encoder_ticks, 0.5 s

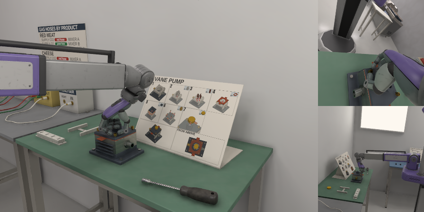R joints -1 83 222 21 -111 -144, 656 63 914, 5 0 -100, -85 53 -4, 3, tips 18 32 104, 18 64 105, 6 36 86, -9 32 78, -18 32 70. Torso joints 700. Base. Camera 194 -651 1235, 67 70 -25, 72 -69 -1
2033,2998,222,2283,780,408,3,18,32,104,18,64,105,6,36,86,-9,32,78,-18,32,70,700,0,0,2048

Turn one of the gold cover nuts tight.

2017,3000,226,2238,756,332,0,18,36,104,19,60,104,6,37,87,-9,31,78,-18,32,70,700,0,0,2048
